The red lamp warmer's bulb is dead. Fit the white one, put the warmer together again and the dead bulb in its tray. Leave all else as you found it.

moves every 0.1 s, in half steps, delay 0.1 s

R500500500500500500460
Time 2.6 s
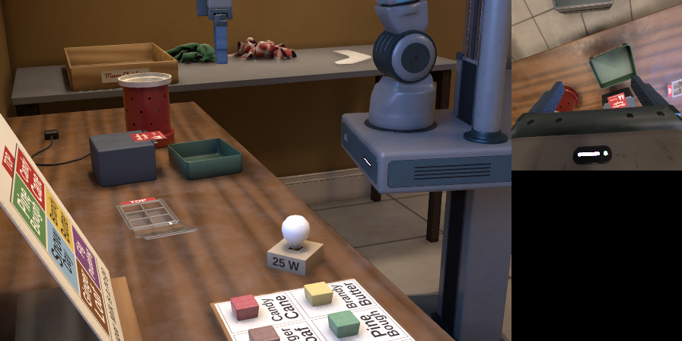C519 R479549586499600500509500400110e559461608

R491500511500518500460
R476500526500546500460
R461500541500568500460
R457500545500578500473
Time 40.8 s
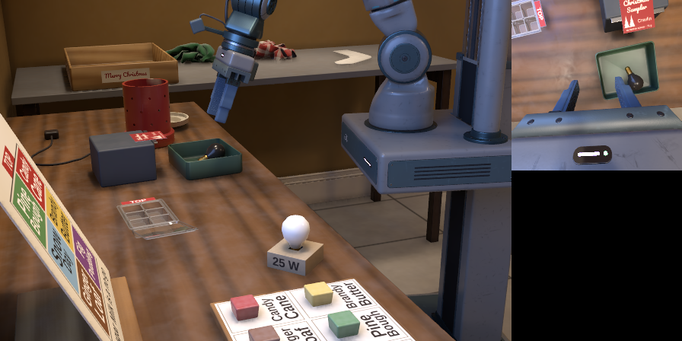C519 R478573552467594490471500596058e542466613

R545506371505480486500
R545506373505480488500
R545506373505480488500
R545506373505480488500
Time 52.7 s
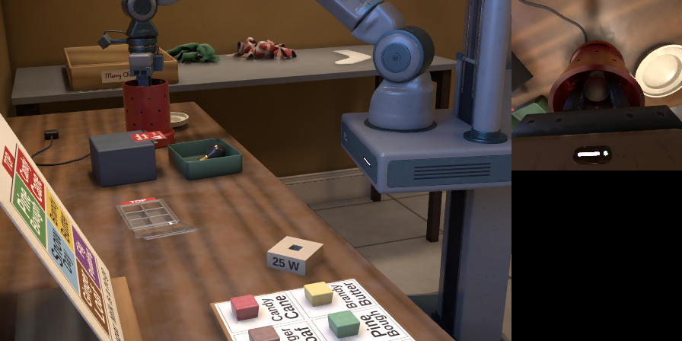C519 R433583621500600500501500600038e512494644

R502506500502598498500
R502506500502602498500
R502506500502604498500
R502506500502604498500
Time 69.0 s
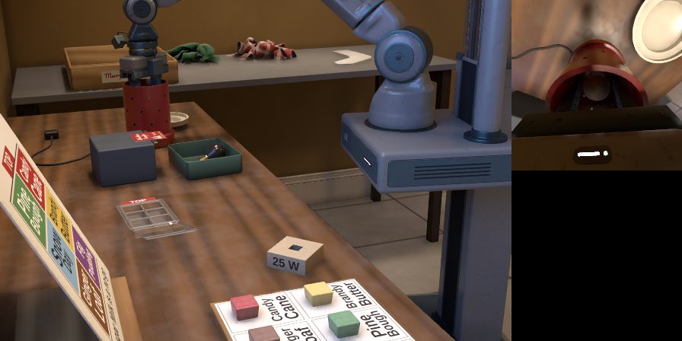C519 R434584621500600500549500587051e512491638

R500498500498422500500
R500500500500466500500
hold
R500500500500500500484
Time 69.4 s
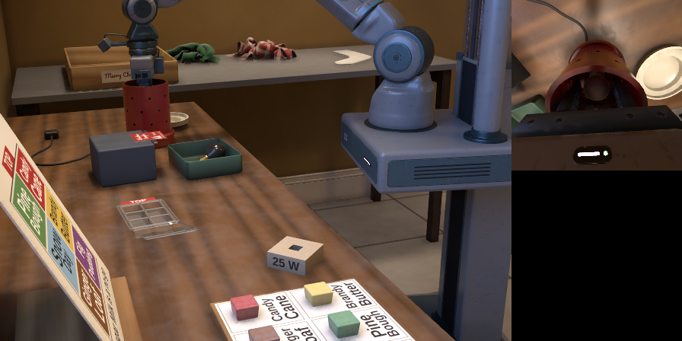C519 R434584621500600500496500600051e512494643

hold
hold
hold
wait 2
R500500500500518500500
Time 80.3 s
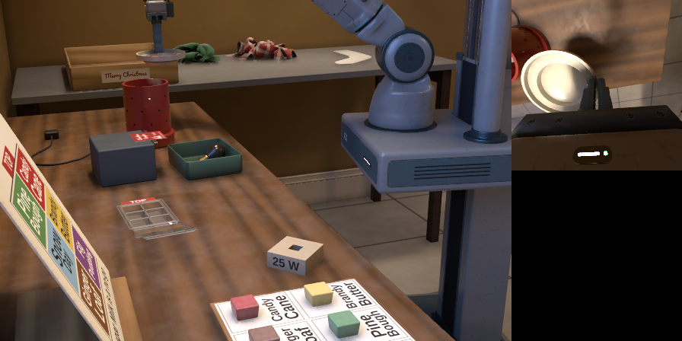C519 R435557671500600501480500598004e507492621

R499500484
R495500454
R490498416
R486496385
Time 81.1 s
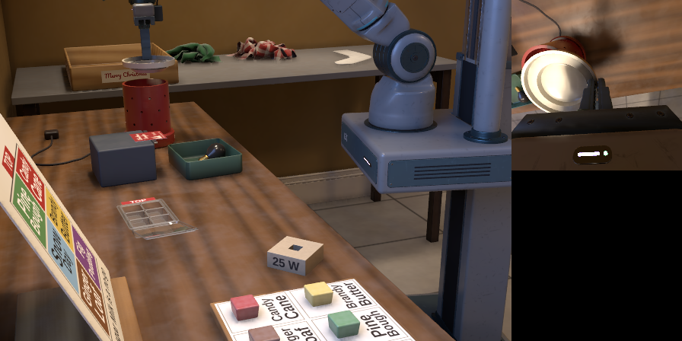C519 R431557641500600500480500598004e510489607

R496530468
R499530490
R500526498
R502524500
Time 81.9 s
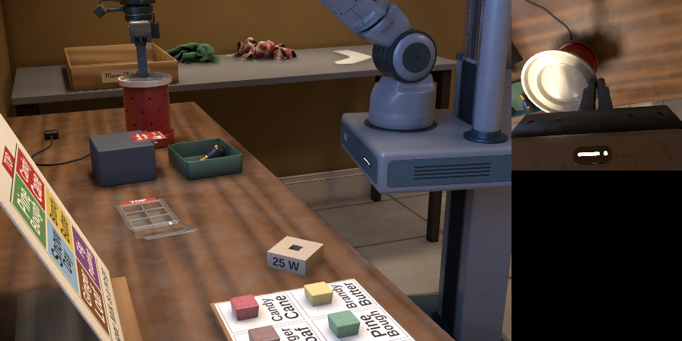C519 R430566635500600500480500598004e510490602

R502500500500500500522
hold
R500500500
hold
R500484500500500500534
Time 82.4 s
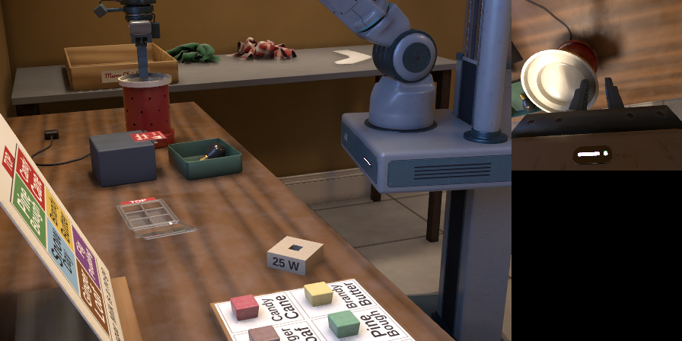C519 R430566635500600500480500598026e510490602

R500456500
R512426499
R530406498
R564414492e563444486
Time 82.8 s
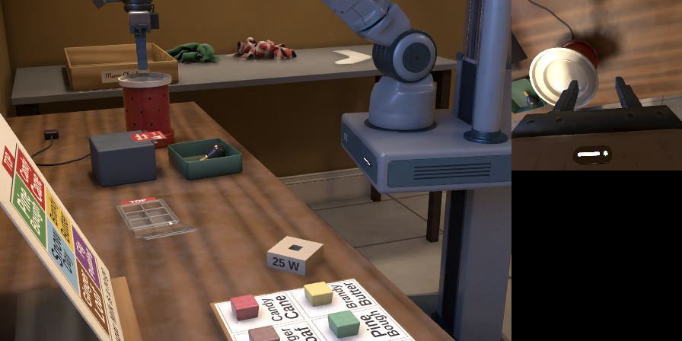C519 R431558635500600500480500598060e512488602

R597440487
R607470485
R594484490
R560492494
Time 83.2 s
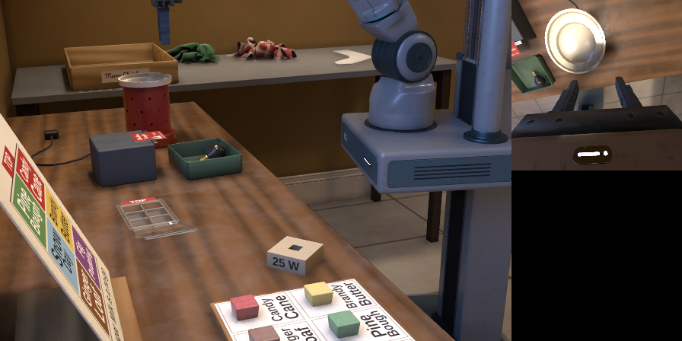C519 R447545632499600500481500598060e528475599

hold
R506500500
hold
R500500500
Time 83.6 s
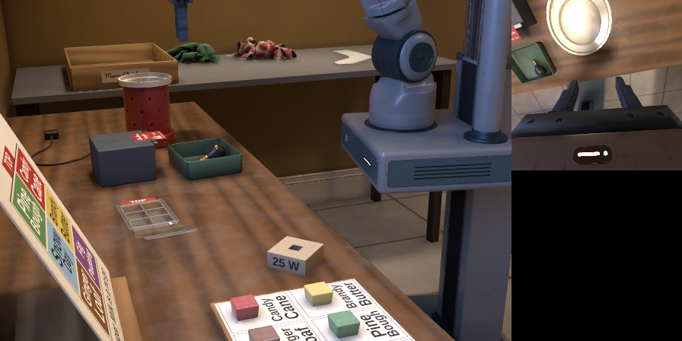C519 R455544631500600500480500598060e535471599

hold
hold
hold
hold
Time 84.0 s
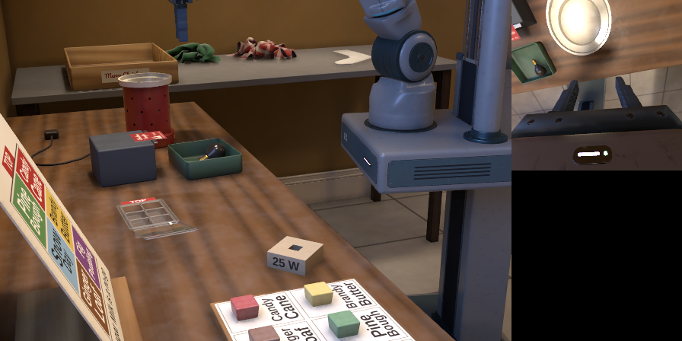C519 R455544631500600500481500598060e535471599

hold
hold
hold
hold
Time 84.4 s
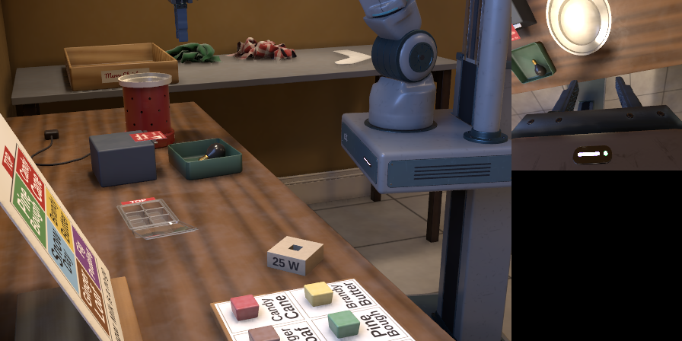C519 R455544631500600500481500598060e535471599

hold
hold
hold
hold
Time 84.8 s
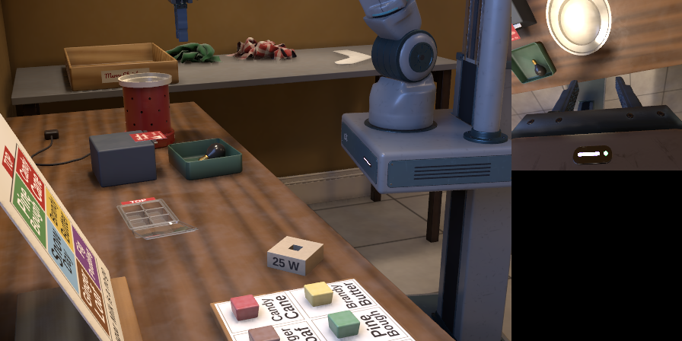C519 R455544631500600500481500598060e535471599

done
